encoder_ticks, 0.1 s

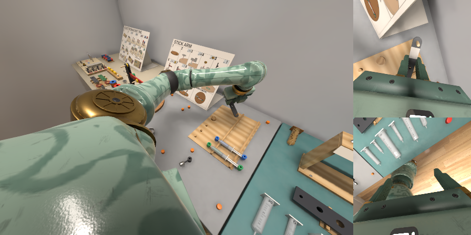R joints 127 58 -76 134 -106 131 -146, 347 -222 254, 0 0 -100, 0 -100 0, 110. L joints 77 53 -56 99 94 -127 -23, 597 388 91, 29 35 -89, 95 -24 21, 19. Torso joints 203. Base. Head 66 46. Camera 162 74 456, 28 64 -72, 91 -41 0
3488,2709,1187,3578,847,3543,387,110,2927,2650,1407,3180,3112,597,1791,19,203,0,0,2048,2798,2569

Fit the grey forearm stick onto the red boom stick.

3488,2709,1187,3577,847,3543,387,110,2920,2674,1375,3275,3019,558,1730,0,203,0,0,2048,2798,2570
